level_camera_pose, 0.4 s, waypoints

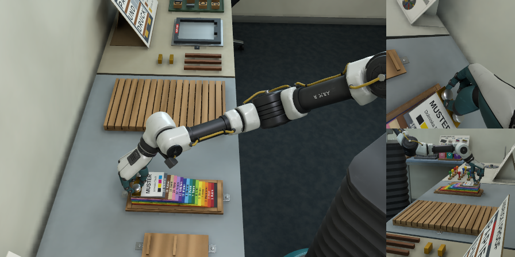R -173 965 646, 0 100 0, -89 0 -46, 9, tips 10 30 125, 20 62 126, 7 45 70, -10 41 62, -22 41 56. Base. Camera 1853, 0 74 68, 100 0 0
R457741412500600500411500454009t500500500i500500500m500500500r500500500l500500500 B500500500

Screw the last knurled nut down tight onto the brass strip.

R457741412500600500411500454011t507497500i495503500l501500500
